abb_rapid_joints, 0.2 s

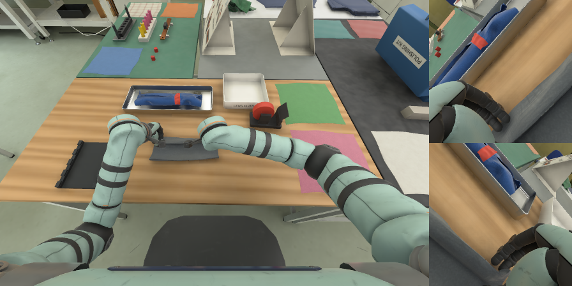R joints 55 21 -61 105 55 -117 116, 458 12 837, 0 0 -100, 100 0 0, 26, tips 13 21 105, 18 59 105, 4 59 105. L joints 17 16 -9 121 46 -115 57, 453 209 834, -5 0 -100, -100 1 5, 25, tips 13 -20 104, 18 -58 105, 3 -58 105. Torso joints 240. Base. Head 0 52. Camera 133 1 1349, 51 0 -86, 0 -100 0
T_ROB_R: MoveAbsJ [55.0,20.6,-61.0,104.9,55.0,-117.1,115.9], vmax, fine, tool0;
T_ROB_R: g_MoveTo 25.6;
T_ROB_R: Set_thumb [12.7,20.8,104.6];
T_ROB_R: Set_index [17.9,59.1,105.2];
T_ROB_R: Set_middle [3.8,58.9,105.4];
T_ROB_L: MoveAbsJ [16.6,16.3,-8.6,121.3,46.2,-114.5,57.2], vmax, fine, tool0;
T_ROB_L: g_MoveTo 25.0;
T_ROB_L: Set_thumb [12.7,-20.1,104.4];
T_ROB_L: Set_index [17.5,-58.0,105.3];
T_ROB_L: Set_middle [3.3,-57.5,105.2];
Set_torso [239.8];
Set_base [0.0,0.0,0.0];
Set_head [0.0,51.6];

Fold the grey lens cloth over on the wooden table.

T_ROB_R: MoveAbsJ [55.0,20.6,-60.9,104.9,55.1,-117.1,116.0], vmax, fine, tool0;
T_ROB_R: g_MoveTo 17.0;
T_ROB_R: Set_thumb [12.7,25.2,104.6];
T_ROB_R: Set_index [17.9,54.1,105.2];
T_ROB_R: Set_middle [3.8,53.9,105.4];
T_ROB_L: MoveAbsJ [17.2,16.1,-8.5,120.6,46.6,-115.1,57.3], vmax, fine, tool0;
T_ROB_L: g_MoveTo 17.2;
T_ROB_L: Set_thumb [12.7,-24.0,104.4];
T_ROB_L: Set_index [17.5,-53.0,105.3];
T_ROB_L: Set_middle [3.3,-52.5,105.2];
Set_base [0.0,0.1,0.0];
